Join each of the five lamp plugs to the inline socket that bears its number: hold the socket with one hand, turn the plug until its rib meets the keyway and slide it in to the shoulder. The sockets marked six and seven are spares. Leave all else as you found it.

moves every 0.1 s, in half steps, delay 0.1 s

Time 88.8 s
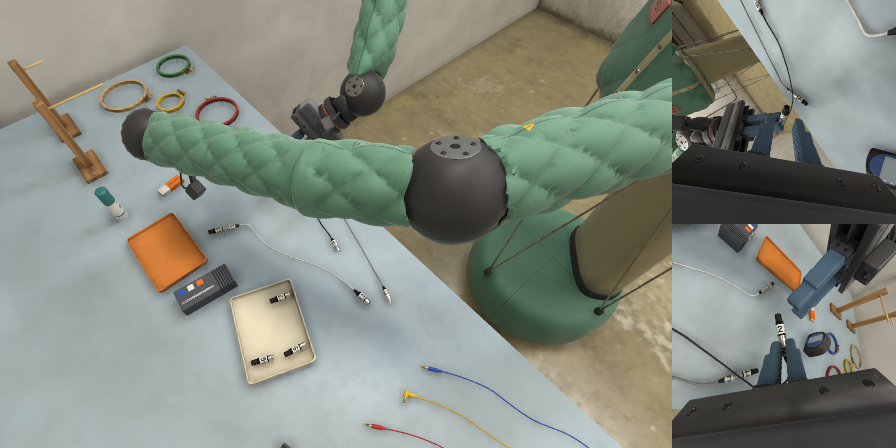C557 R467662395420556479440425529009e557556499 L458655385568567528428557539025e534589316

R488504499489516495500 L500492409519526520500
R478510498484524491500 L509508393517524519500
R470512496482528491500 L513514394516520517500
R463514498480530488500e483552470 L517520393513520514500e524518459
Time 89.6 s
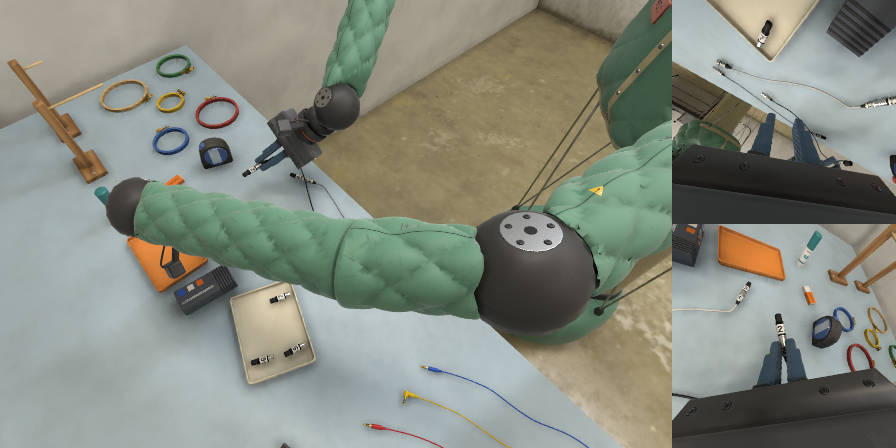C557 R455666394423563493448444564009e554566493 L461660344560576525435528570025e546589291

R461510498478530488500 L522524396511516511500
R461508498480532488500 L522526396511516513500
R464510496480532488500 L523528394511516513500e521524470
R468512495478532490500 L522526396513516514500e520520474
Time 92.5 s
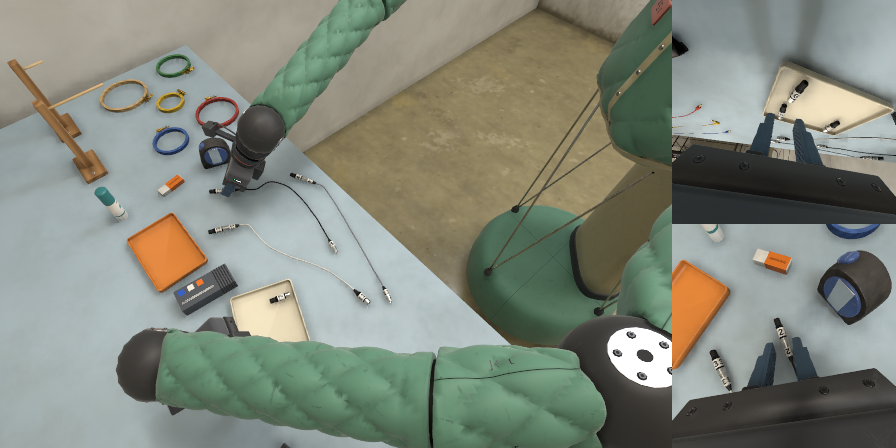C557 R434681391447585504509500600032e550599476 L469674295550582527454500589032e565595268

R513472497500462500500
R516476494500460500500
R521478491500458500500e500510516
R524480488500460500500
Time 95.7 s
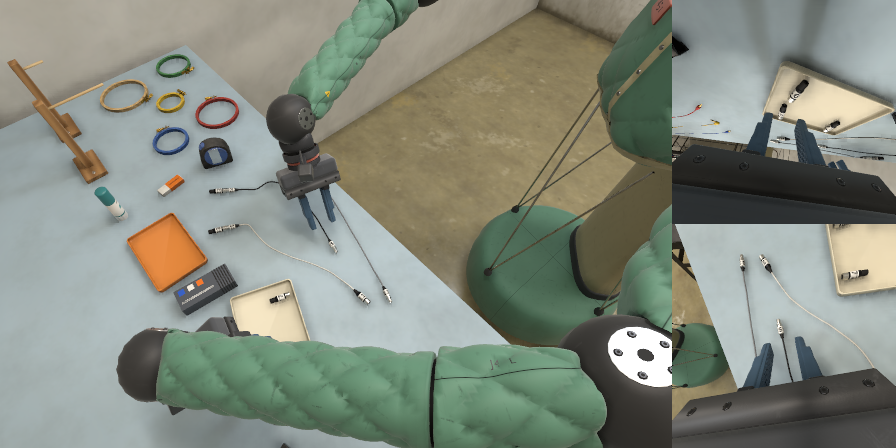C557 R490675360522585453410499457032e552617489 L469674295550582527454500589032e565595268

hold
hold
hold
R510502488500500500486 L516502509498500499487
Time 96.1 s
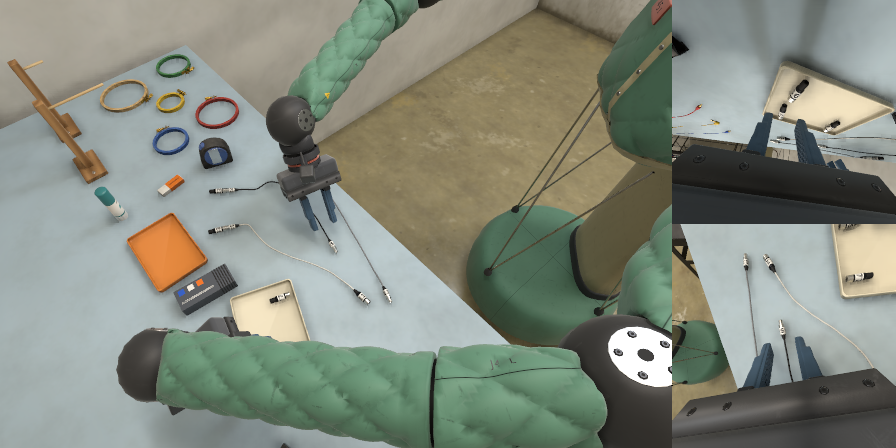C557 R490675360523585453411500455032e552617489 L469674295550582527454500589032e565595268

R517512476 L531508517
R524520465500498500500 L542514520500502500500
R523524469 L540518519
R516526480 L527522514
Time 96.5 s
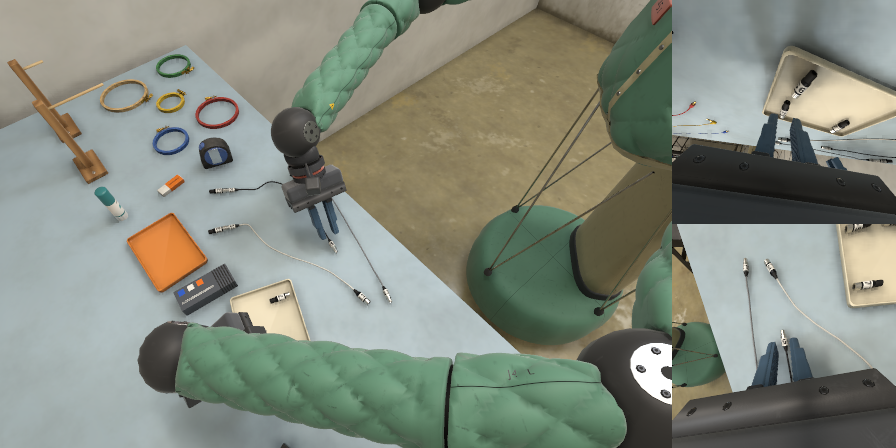C557 R493678354524585453411500455018e552619485 L475677298551582526454500589019e568596264

R508528492 L514524508e483514516
R502522499 L505520505
R502516501 L503514503
R504508501 L504506501
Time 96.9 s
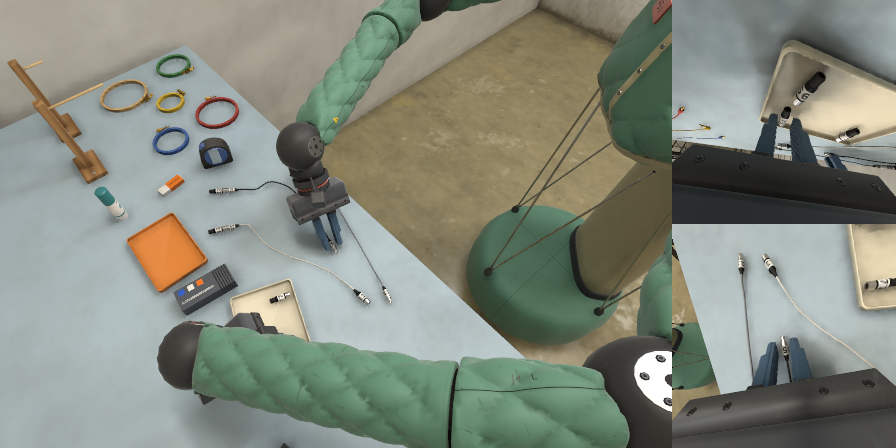C557 R494684352524585453411500455018e553622483 L477682300551582526454500589019e570596263

R504502501 L502500501
L502498501
hold
hold
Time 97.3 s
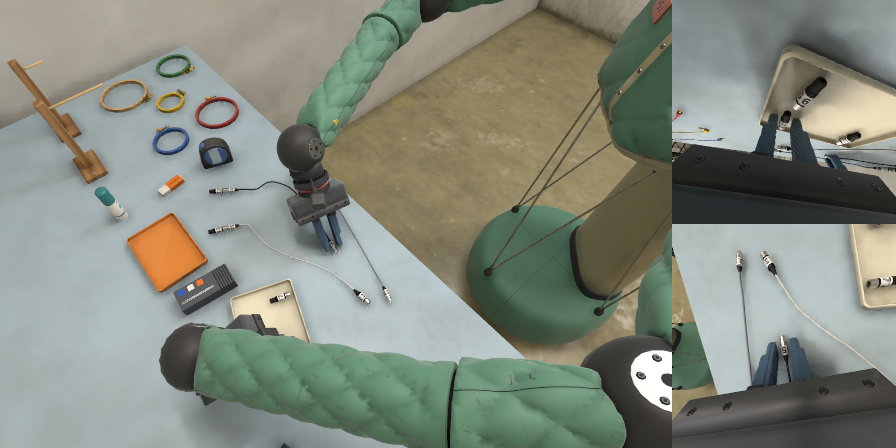C557 R494685352523585453411500455017e553623483 L477683299551582526454500589019e569597264

R504500501500500500483 L501496502500500500481
hold
hold
L504496501
hold
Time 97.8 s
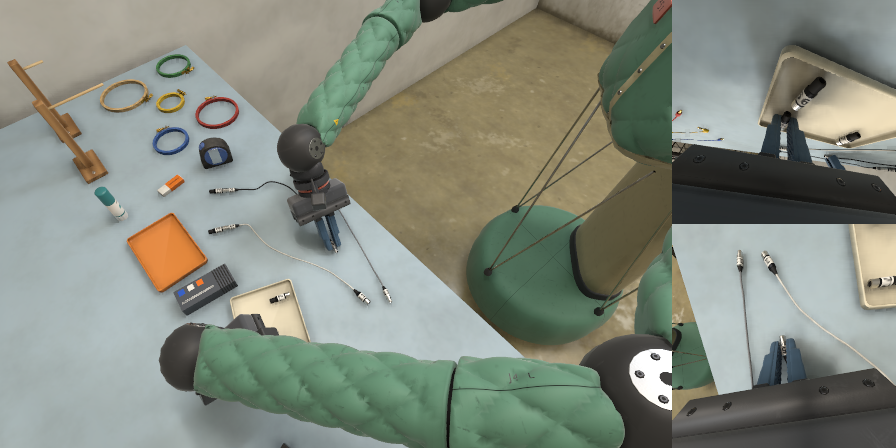C557 R495685352524585453411500455009e553623483 L477683300551582526454500589010e569597264

hold
hold
R502480501498504501500 L502476501500498500500
R502460501496508501500 L503456503501496498500
R501450502490520499500 L504442509506488493500
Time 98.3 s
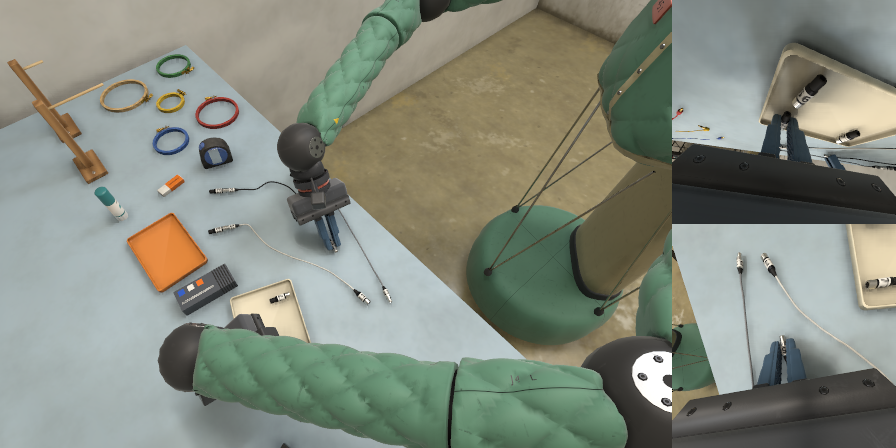C557 R494683352523585452410499456009e553623483 L477681299551582527454500589010e570597263

R501454504484530500500 L505442520511480491500
R495462509479534500500 L504450532511476489500e486500513
R492466508479534500500e503512540 L504458545511476489500
R490470508480536499500 L503468557511476489500
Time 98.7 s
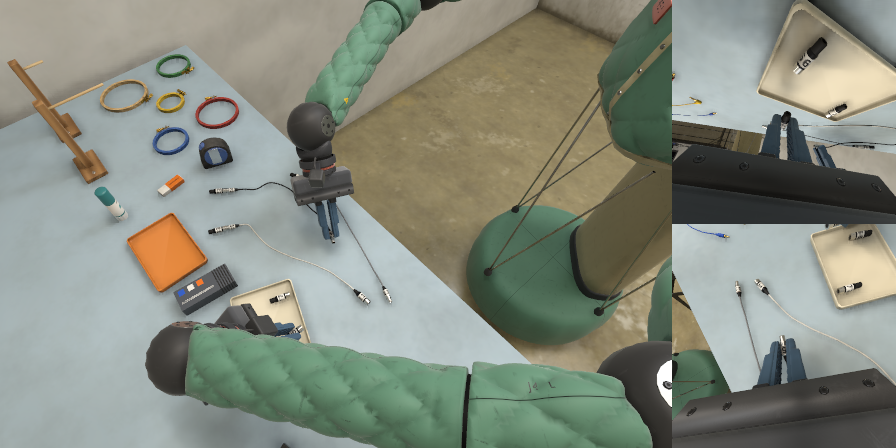C557 R494675353511579440403495476009e553622493 L478671304551576539442498581010e571595262

R490470508480536499500 L505476564511476489500
R489474509479536500500 L504480574514476487500
R489476509481536501500 L505484578514476487500e483512516
R487478511481536501500 L506488583513474489500e486512513
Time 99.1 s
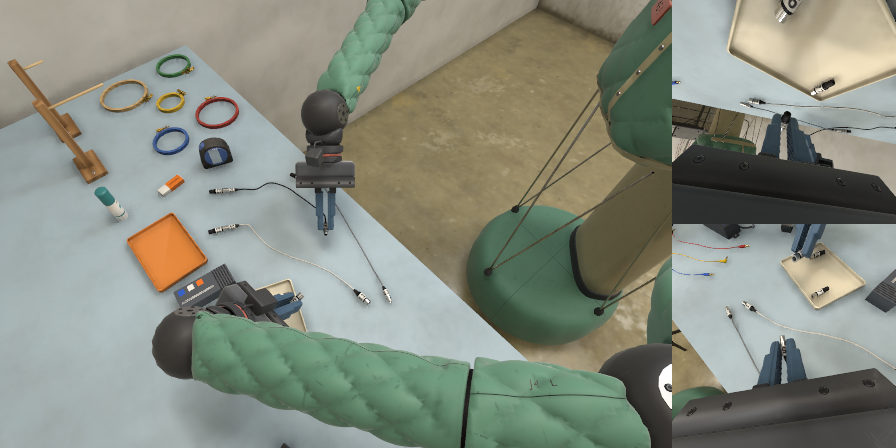C557 R491670354495570428400494502009e554621504 L478667318550568554429497570010e572596261

R487480511479534500500 L506488583511474489500e489514511
R487484511479536500500 L506492583513476489500e486518513
R487484511482536499500 L504494582513476489500
R489482509484530500500 L504494569511478491500
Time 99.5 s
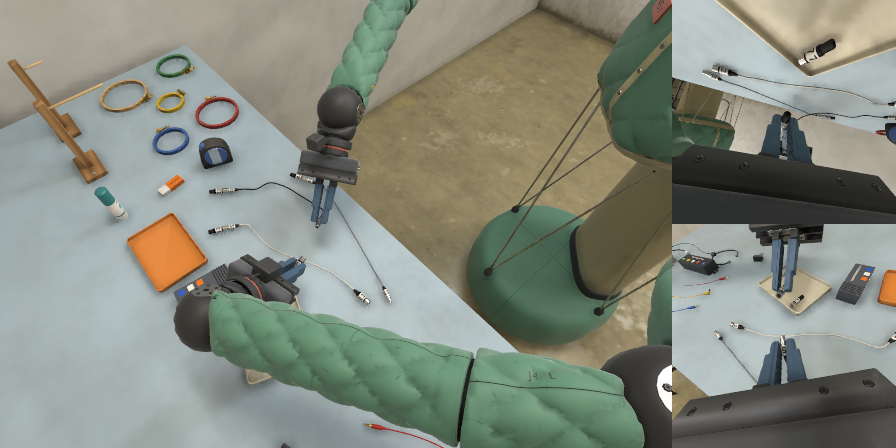C557 R488667356475559423404496528009e556619512 L479665334545559567418498557010e572597261

R494486507485524500500 L505492551508482492500
R499490504489518501500 L504492537505488495500
R499492504494514500500 L503494526505492497500
R501496502496508501500 L504496516502494499500
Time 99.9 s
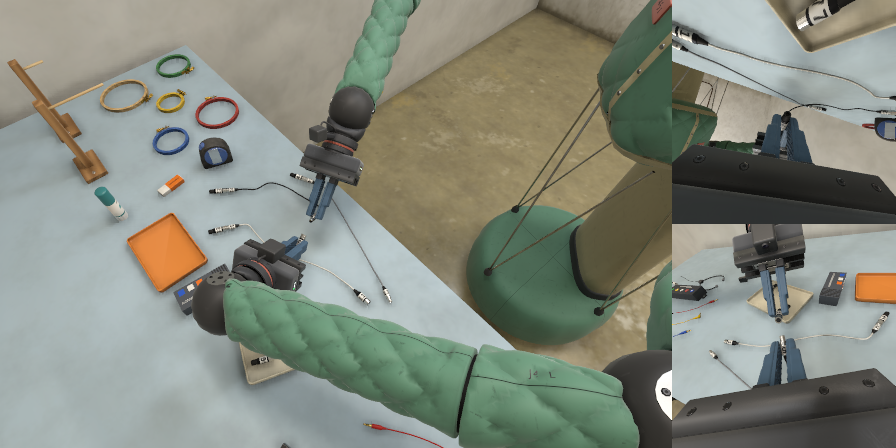C557 R486664357463552423409499543009e557621515 L479665344540553575412500547010e573599260

R501496502 L502496507
L503496505
hold
hold
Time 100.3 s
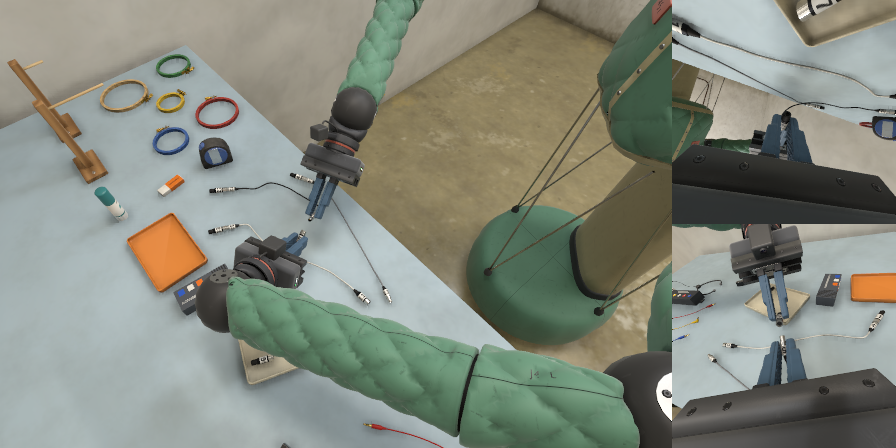C557 R485664358461551423411499545009e558624516 L479665346538552576411500545010e573599260

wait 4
R506496500
hold
hold
hold
R494482490 L502496501501500498500
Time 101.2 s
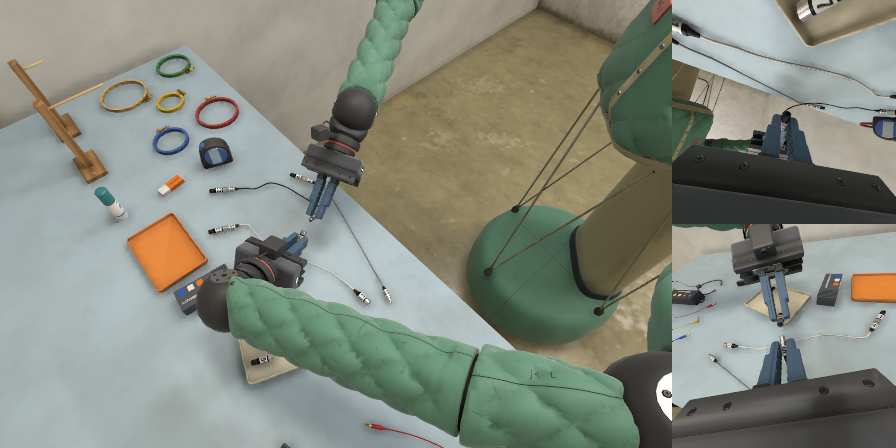C557 R486664357461551423411499545009e558624515 L480665346538552576411500545010e573599260

R485464479
R481454472
R483454472500502500500
R487462480
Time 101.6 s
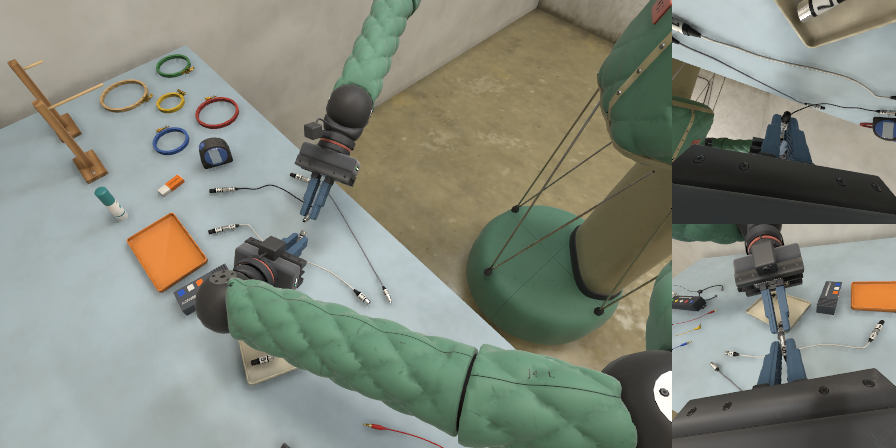C557 R483659354461551423410499545009e556620511 L479665346539552576411501545010e573600260

R491472487e491482471
R496482493
R501488496
hold
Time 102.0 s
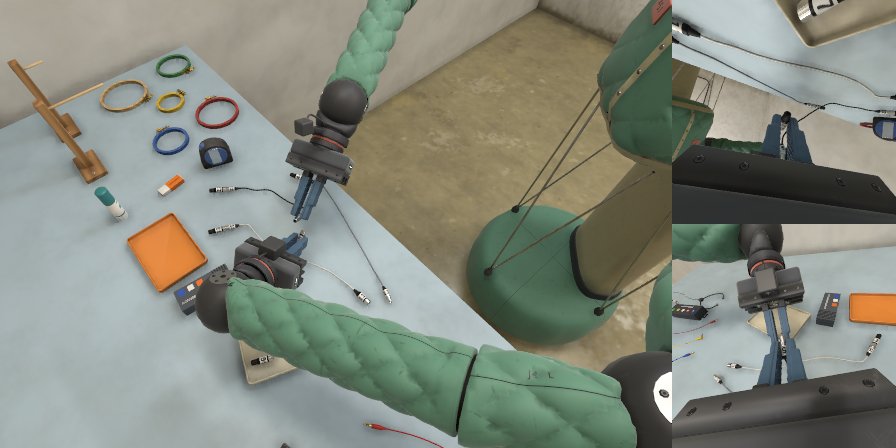C557 R480654350461551424411500545009e554616508 L479665346539552576411501545010e573600260

hold
hold
R503500503507498506500 L504494501495498496500
R503502503515498514500 L502494501486498490500
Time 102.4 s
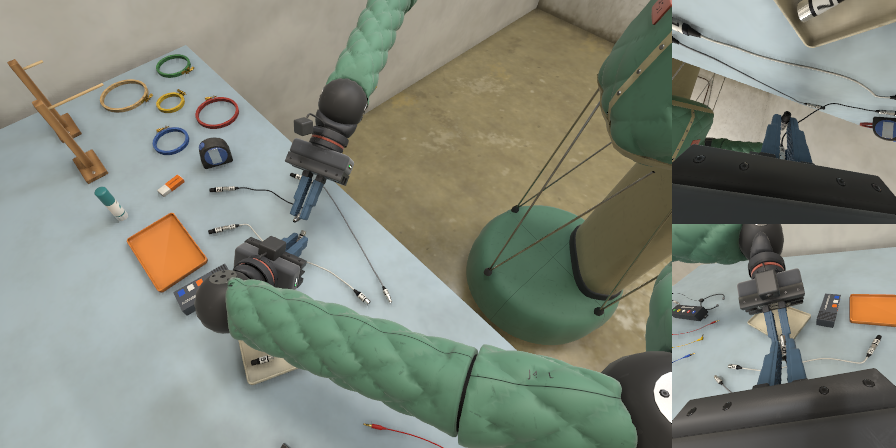C557 R480653350461551424411500545009e554616507 L479665346539552576411501545010e573600260

R505504504521500520500 L502492501480498484500e470486527
R507508506526500526500 L502492501476496481500e462482531
R504508507529498529500 L501488498475496479500e464482532
R506510508529498529500 L501490496473496478500e464488534
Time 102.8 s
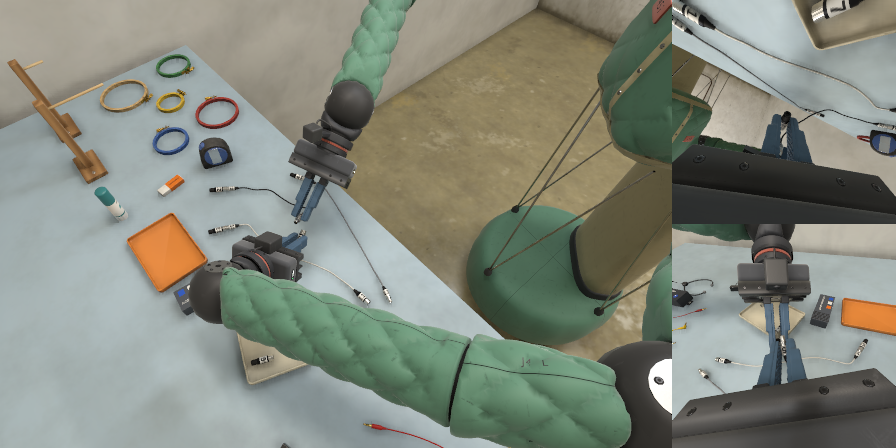C557 R480655351455556430412482543009e553612506 L479664345543557571411515542010e571596262

R505506505530500527500 L502490499473496478500
R505508505530500527500 L502490499473496478500
R507510504530500527500 L502492499473496478500
R507508506529498529500 L500490500473496478500
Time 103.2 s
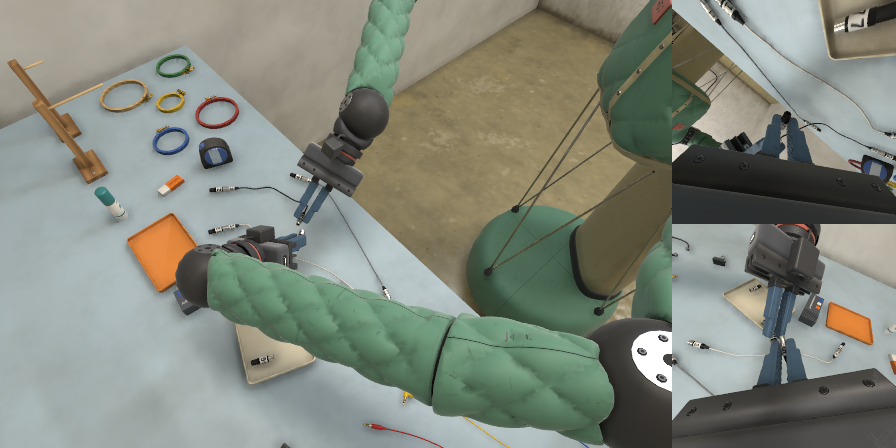C557 R480658352444559442417457536009e552606502 L479663345550562561413536534010e567592266

R507508506529498529500e495476465 L502490499474496480500
R505506505528498526500e494476461 L502490501474496480500
R505504504525500523500 L502490501478496482500e462496541
R505506504520500518500 L502492501481498485500
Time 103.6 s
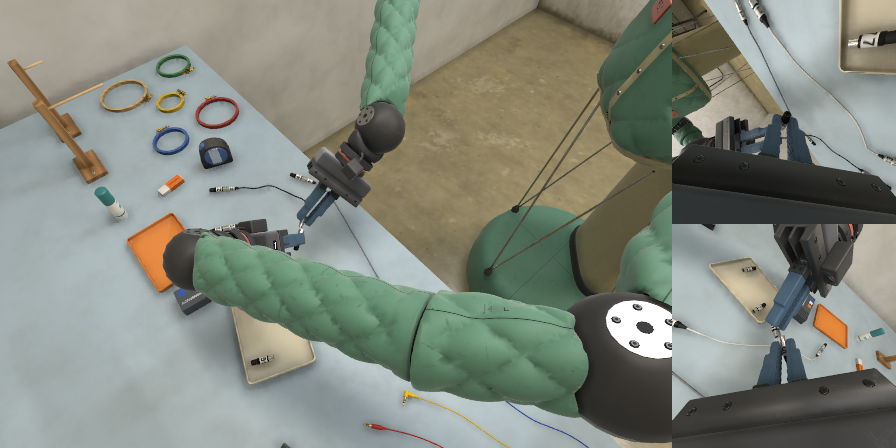C557 R481660352433558454428435523009e551601498 L479662344557564551419554523010e562589271

R504498501515500514500 L502492501486498490500
R505502504510500509500 L502496501491498493500
R503498503505500505500 L502494501495500496500
R503498503503500503500 L502494501497500497500
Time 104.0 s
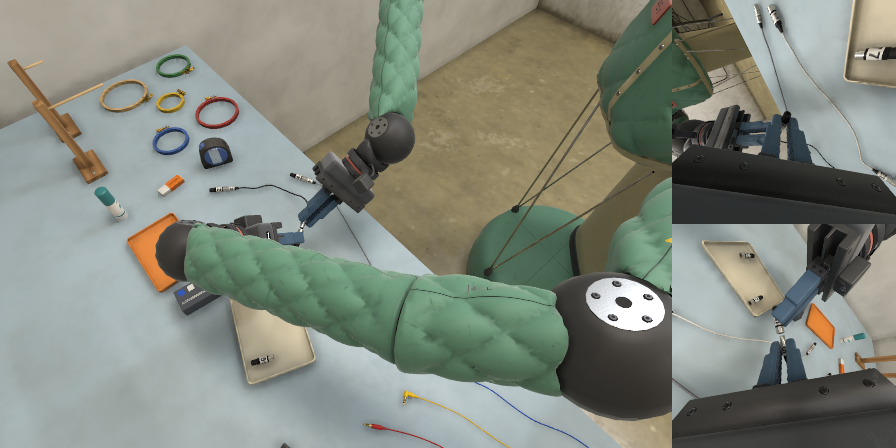C557 R481661353427556460435426515009e551598494 L479661344562564545424563516010e559587275

hold
hold
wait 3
R501498498500502500500 L503496503
R497498495501504498500
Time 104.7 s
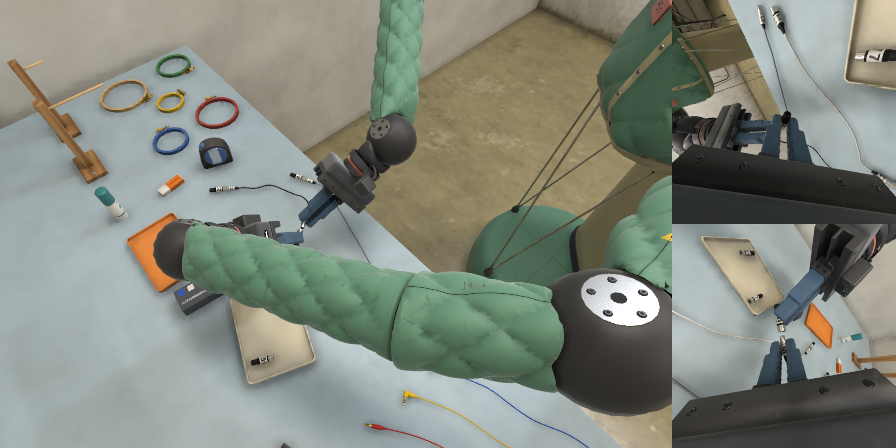C557 R481661353426555461436424514009e551597494 L479661344563564544425564515010e558587275

R498496493
hold
R503496497
R501496496
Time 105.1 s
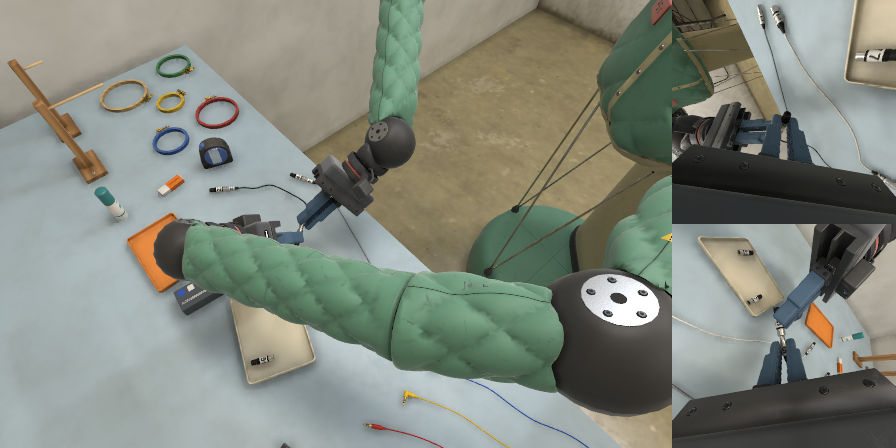C557 R481661352426556463435425515009e551597492 L479661344563564544425564515010e558587275

R502496494
R500496494
R500496492
R500496492
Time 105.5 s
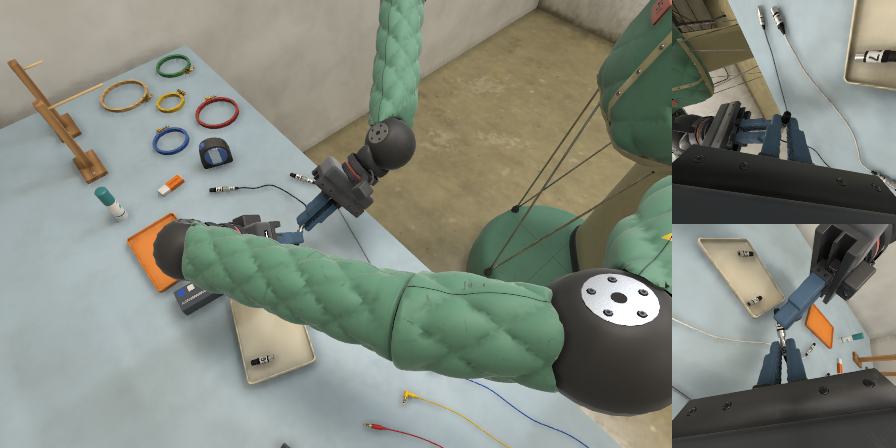C557 R481661351426556463435425515009e551597490 L479661344563564544425564515010e558587275

hold
hold
hold
R502496494498498499500
R500496492499498498500
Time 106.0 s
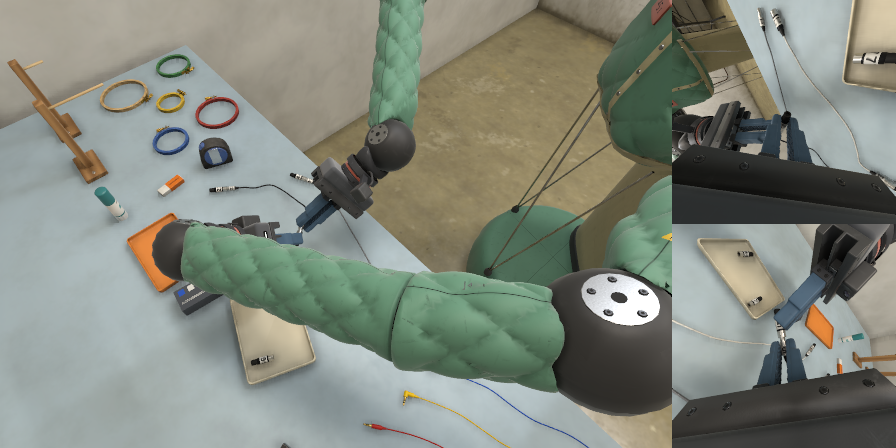C557 R480661350426556463435425515009e551597490 L478661343563564544424564515010e558587275

R500496492498498493500
R500496492494498490500
R502496492495498488500
R502496492495498488500
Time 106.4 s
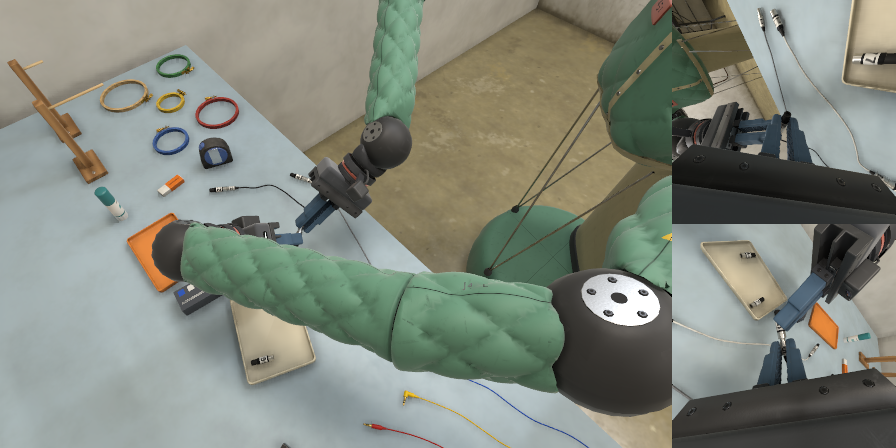C557 R480661350430560462431429516009e551597490 L478661343563564544424564515010e558587275

R501496490497498497500
R499496487498498506500 L506498510
R500496485e499506473
R500496485e499504473
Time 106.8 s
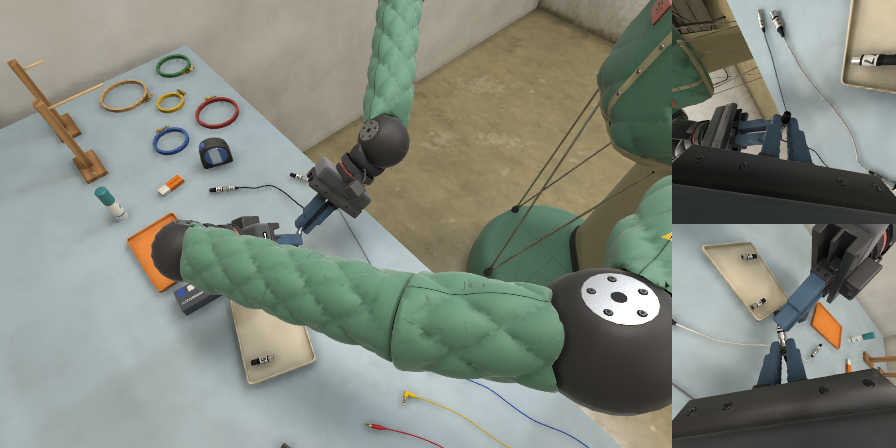C557 R480661349430561462430430516009e550597489 L478661343563564543424564515010e558587275

R501496490e500508479
Re497518482
hold
hold
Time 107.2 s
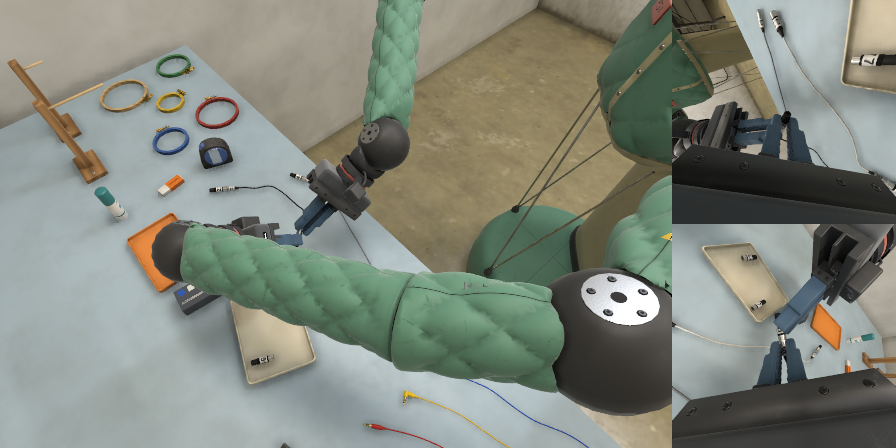C557 R480662348430561462430430516009e550596488 L478661343563564544424564515010e558587275

hold
hold
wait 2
R503496497
R503496503
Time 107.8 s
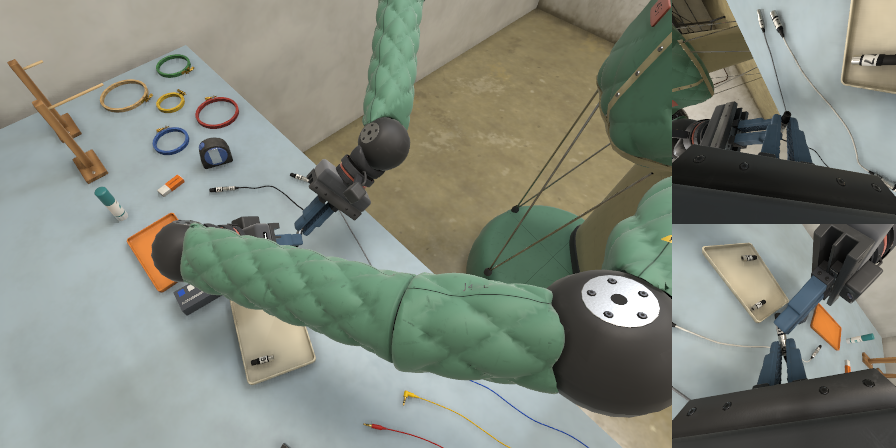C557 R480661348430561462430430516009e550596488 L478661343563565544424564515010e559588275

R504496507
R506496510
R504496507500500500500
hold
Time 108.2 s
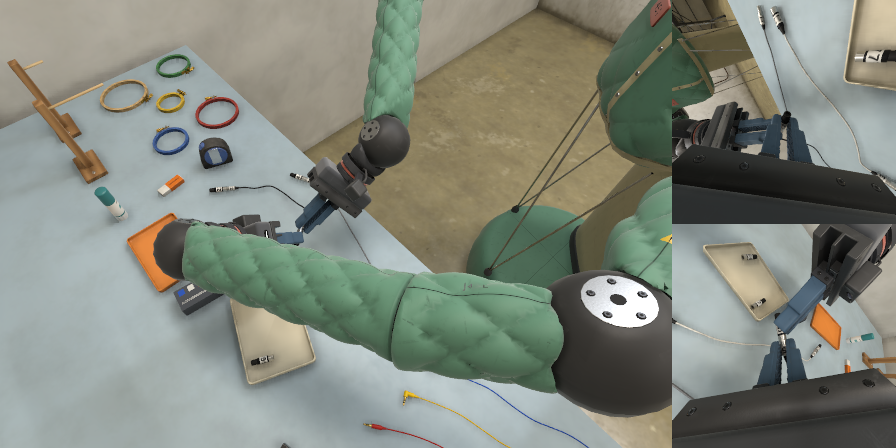C557 R480661350430560461430430516009e551596490 L479661344563564544425564515010e559588275

hold
hold
R501496502
R502496501 L502496501500500500515
hold
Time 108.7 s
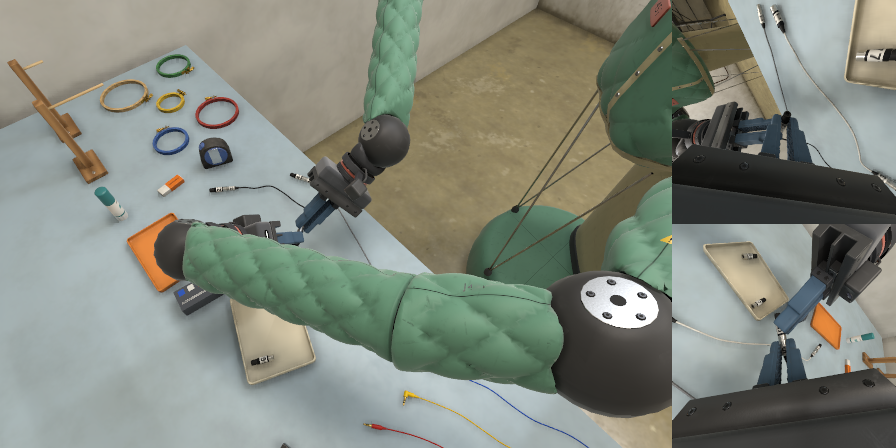C557 R480661350431561461430430516009e551596490 L479661344563564545425564515010e559588275

hold
hold
hold
hold
L488480490500502500500
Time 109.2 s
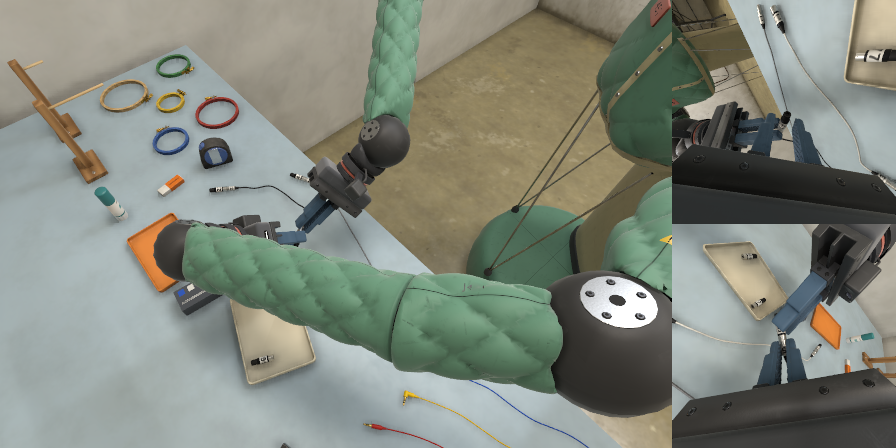C557 R480661350430561462430430516009e550596490 L479661344563564545425564515025e559588275

L474466480502506501500e471498536
L476464481505516504500
L487474488511528505500
R507504504500496494500 L496484493513536504500
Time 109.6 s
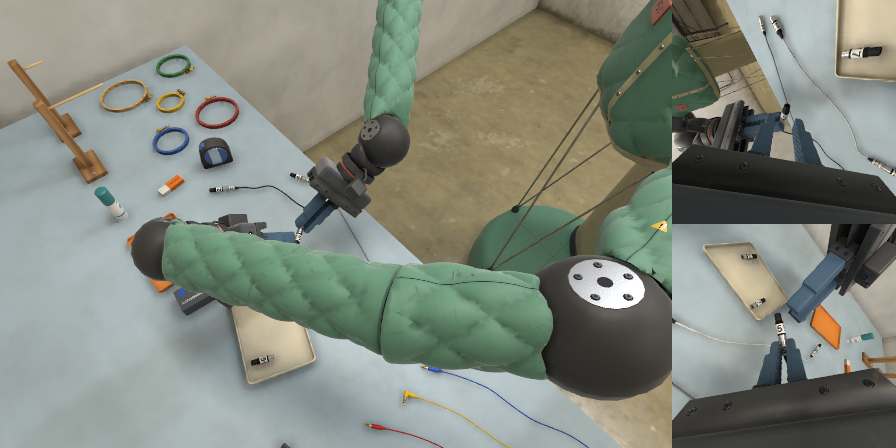C557 R480661350430561462430430516009e550596490 L474656341565563542425562523025e556586278

R510508509502490486500 L498484493513538504500
R513516514502484478500 L502488492513538504500
R518518517501480473500 L506492493513536504500e467512543
R520520518502480471500 L508496492513536504500e469500543
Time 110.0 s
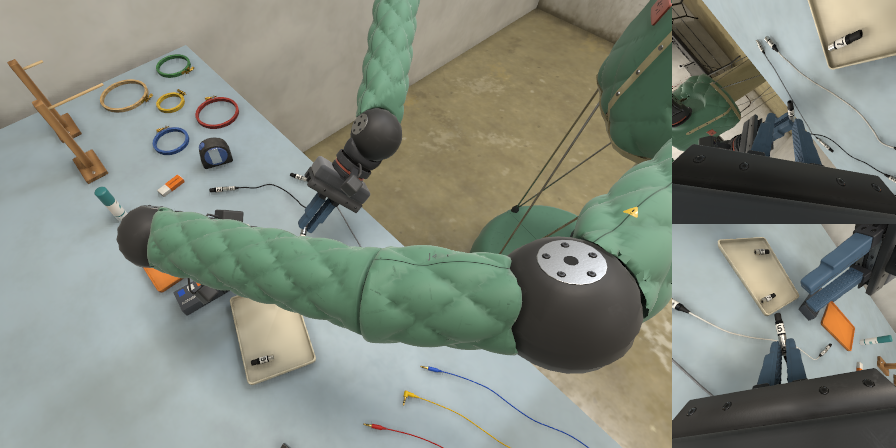C557 R482664351441568457422438509009e551595492 L473654339573561530433557548025e552587283

R522520518502480469500 L510496492513538504500e471486546
R522522518503480468500 L514500494513538506500e471476546
R520520518502480469500 L516500494513536506500e474478541
R520520518504478470500 L518502495515536504500e478488535
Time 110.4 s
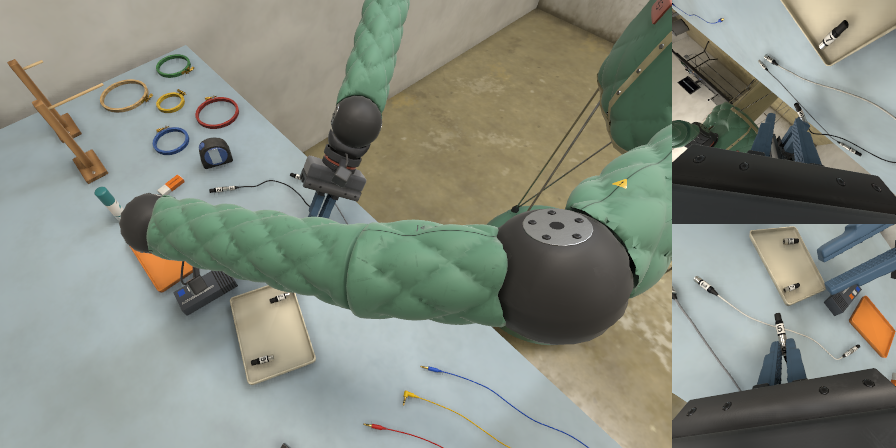C557 R485669355463579451410456497009e551592496 L475655337577562516447549569025e549583288

R520522516504478472500 L518506495513536504500e481498530
R519522515502480469500 L521508493513538504500e485506523
R517526513502480469500 L524510494513538506500e487510515
R513526512502480469500 L526512495513536506500e491510510
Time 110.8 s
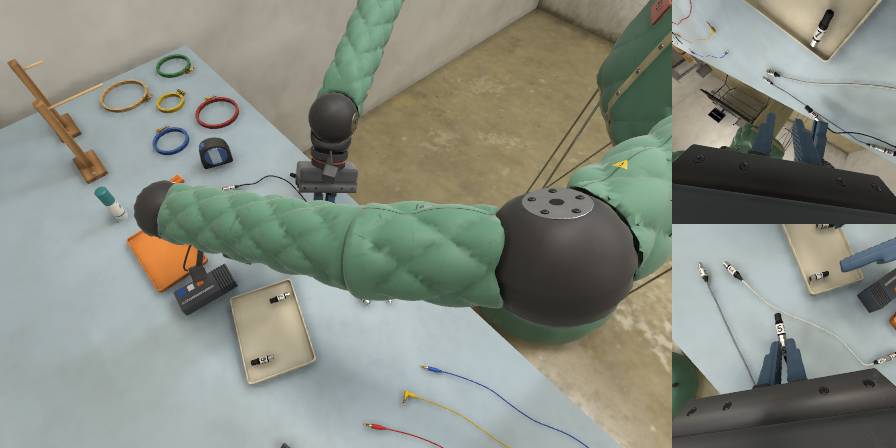C557 R489674358488585449404476483009e551600497 L479657336578563502466540585025e548578290

R514528510502480471500 L526512497513534504500
R511526507501482475500 L524510496513532504500
R507520504501486480500 L519508497510526503500
R503518503502490486500 L515504500508518502500
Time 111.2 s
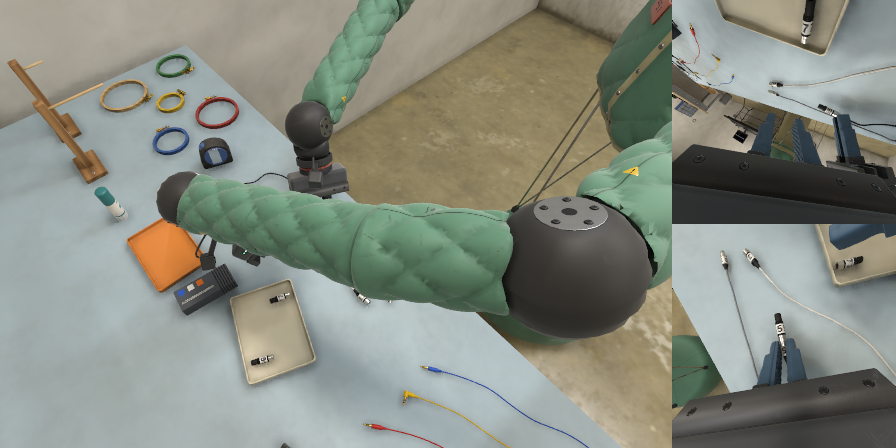C557 R491680359511586450405495469009e552612494 L483660334575565490486530594025e550578288

R503516503 L512502501506512502500
R504512501501498498500 L508500500502506501500
R502504501500500500516 L506498502500504500500
R502502501
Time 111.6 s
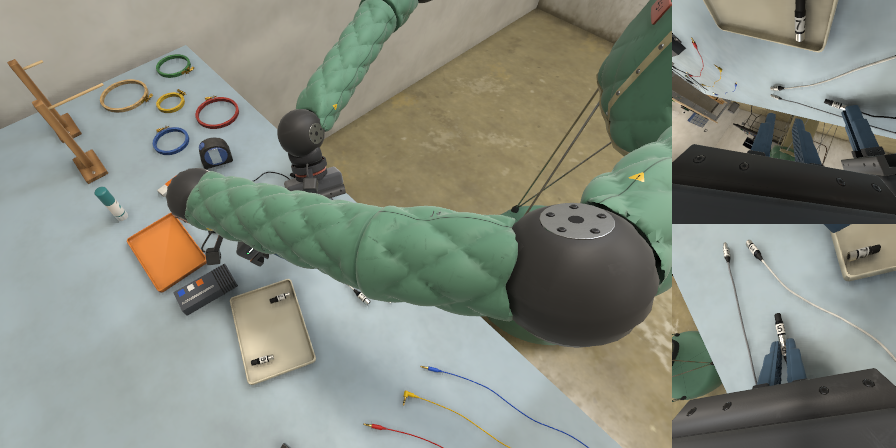C557 R491684359518585451406500466009e552616491 L485661334574566486494528596025e551579286

R501498502
hold
hold
hold
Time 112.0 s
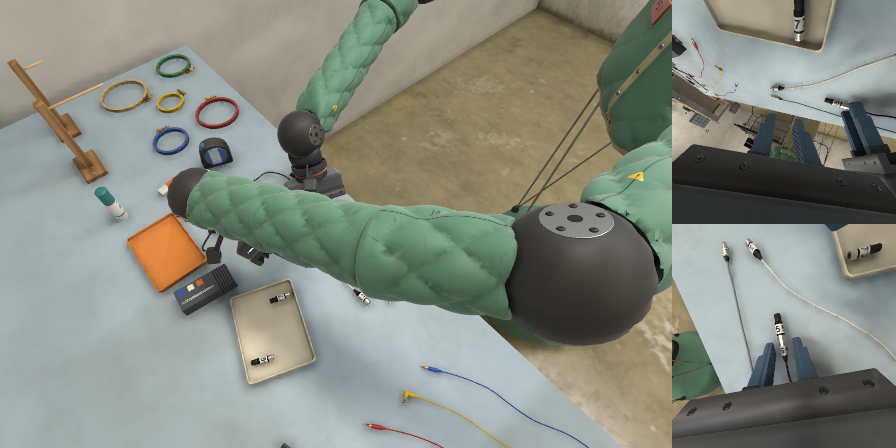C557 R491684359517585451406500466025e552616491 L485661334574566485494528596025e551579286

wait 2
R501496502
hold
R501496502
R501496502
hold
R501492502500500500507 L502494499501502502507
R504472501 L502492494503508503500
R507448498 L501488488508518502500
R522434481 L499486481510528503500
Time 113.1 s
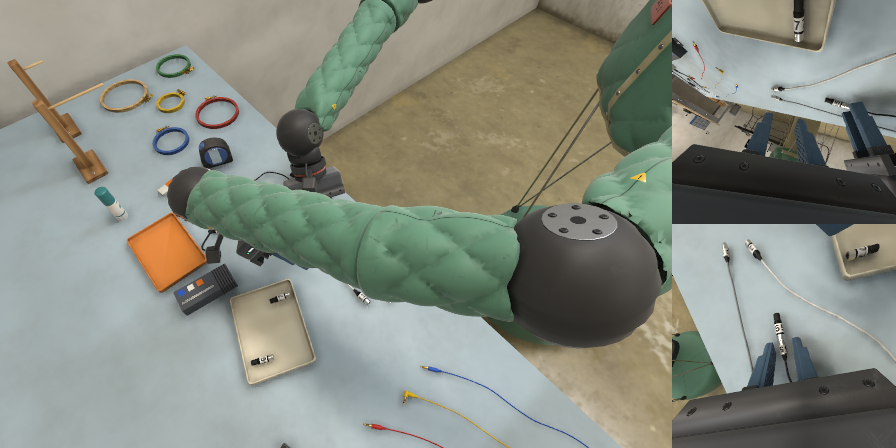C557 R491683360518585451406500466031e552615491 L485661334573567485496526596032e551578286

R542436462 L498488477513534504500e493498511
R562458442 L497492474515538506500
R570482434 L497496474515538506500
R573502431 L496502476513538504500
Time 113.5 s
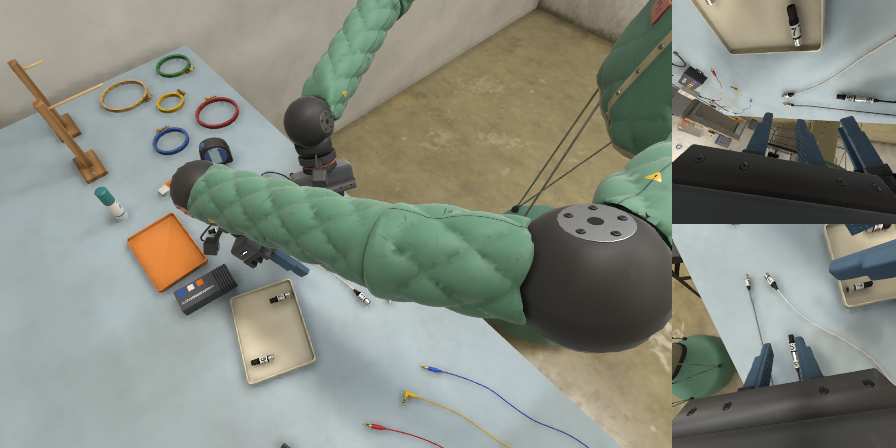C557 R498672352517585451406500466032e551609489 L484659329566571475517518597032e553576284

R571510432e499508442 L496508476513536504500
R562512442 L498510479511532505500
R550508454 L498508483509526505500
R538502469 L500506492508520502500
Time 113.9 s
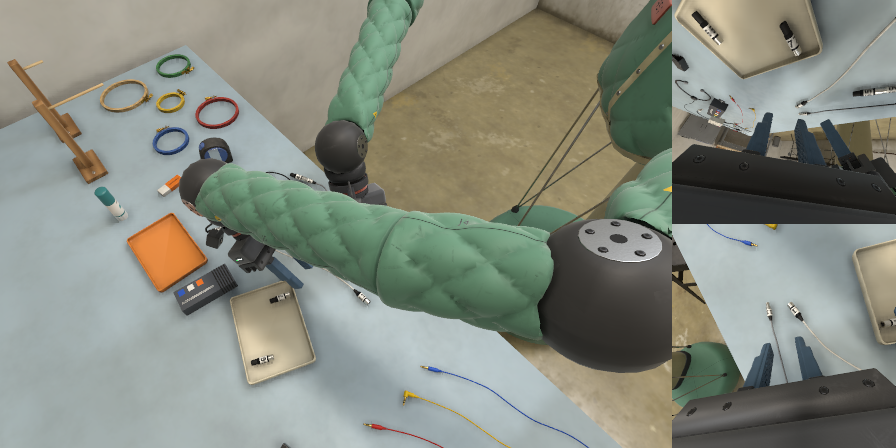C557 R511674339518585451406500466032e551608481 L482661324557575467541509591032e555577281

R527500478 L500504494504512501500
R516498488 L501502496502506501500
R510498494 L501500498501504502500
R504498499
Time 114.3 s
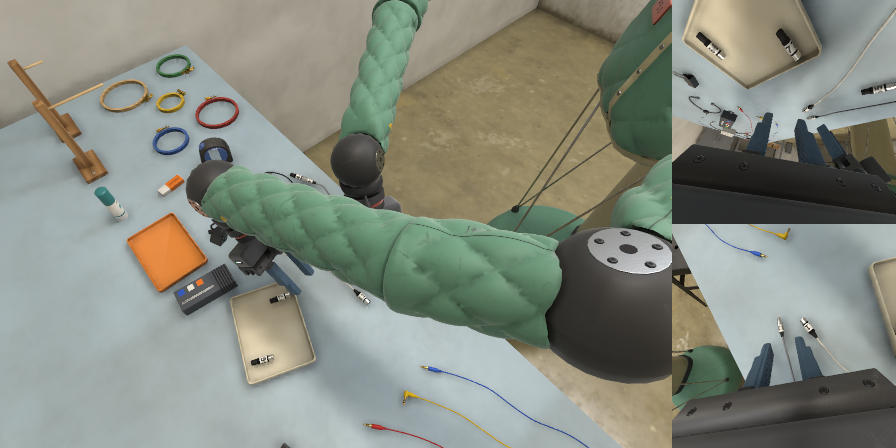C557 R517675333518585451406500466032e551608478 L482663322553577464550507586032e556577279

hold
hold
R503496503 L504496501
R504498499500500500486
R508504488
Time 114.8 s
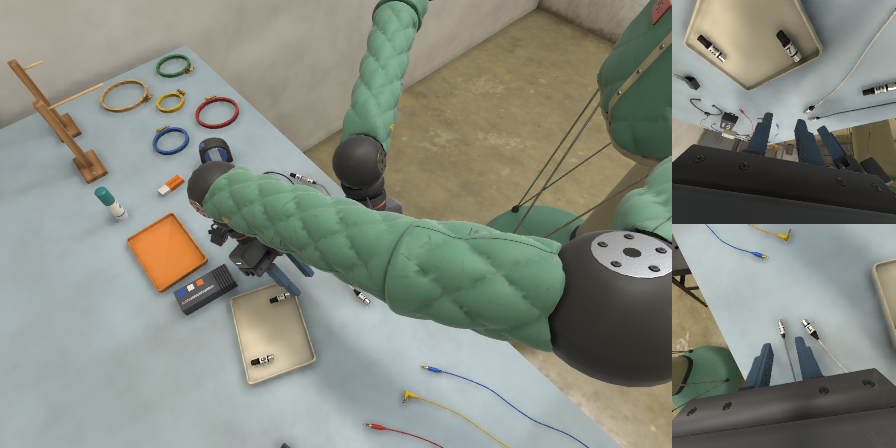C557 R517675333518585451406500466032e551608478 L482663322551578464551507586032e557577279

R514512473
R520518464
R521522462
R515526475
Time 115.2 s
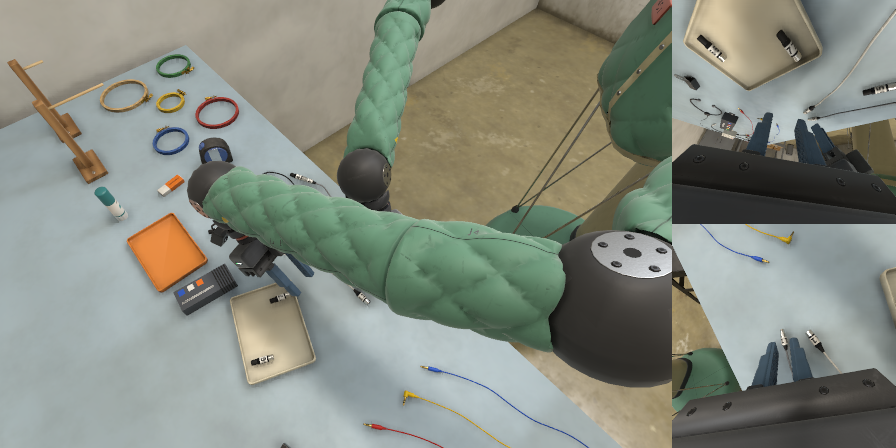C557 R520678327518585451406500466018e551610473 L482663322551578464551506586032e557577279

R507526491
R504522499
R504514501
R504508501
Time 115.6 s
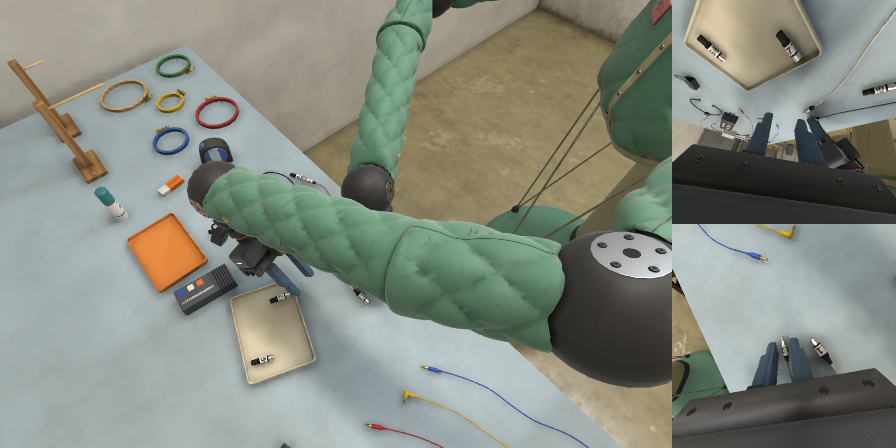C557 R521684324518585451406500466018e552613469 L482663322551578464551507586032e557577279

hold
R501500502
R501498502500500500482
hold
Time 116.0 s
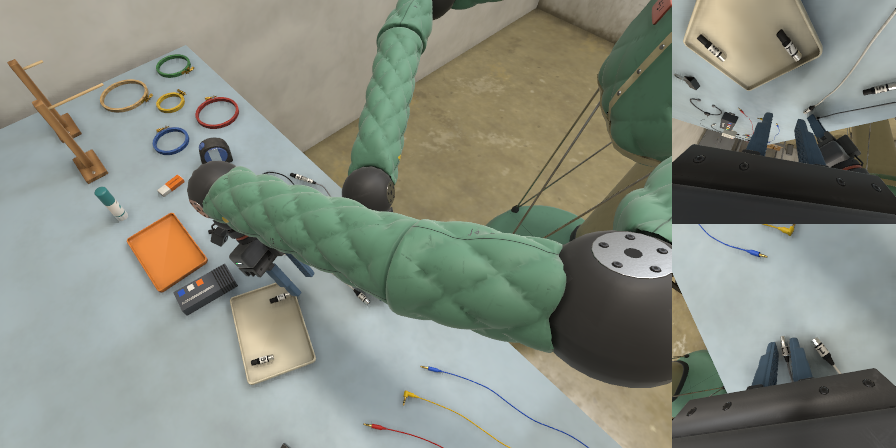C557 R521685324518585451406500466018e552614469 L482663322551578464551507586032e557577279

hold
R502498501
hold
hold
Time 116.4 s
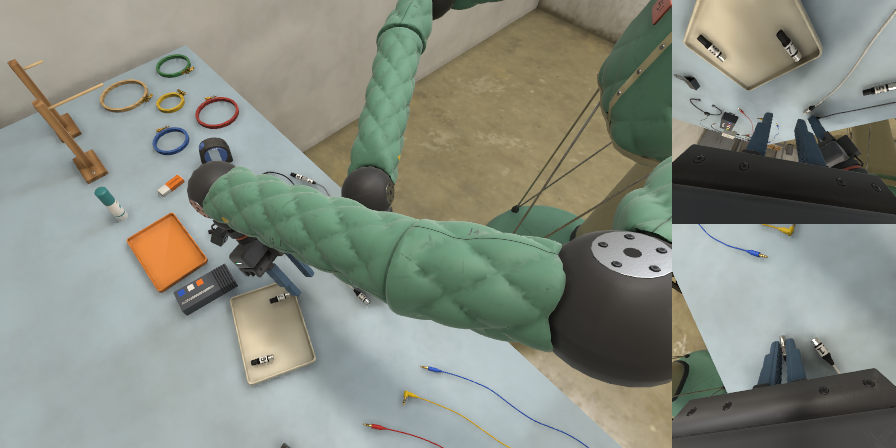C557 R521685324518585451406500466008e552614469 L482663322551578464551507586032e557577279

hold
R501474502498502501500 L517498507502506501500
R503448505496508501500 L531500515504512501500e500500500
R513426514493518502500 L548506522506516502500
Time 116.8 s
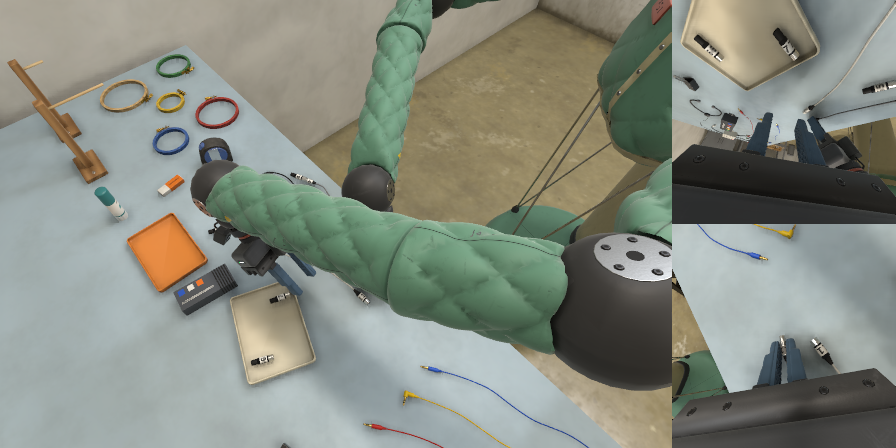C557 R520682324517585450406500467009e552613470 L484664322550578463553506585032e557577278

R528424526489526503500 L555512528508520502500
R538434544484532504500 L560526525508522502500
R544452552485532502500 L555532526508520502500
R542468549487528501500e497456563 L546534521508516502500
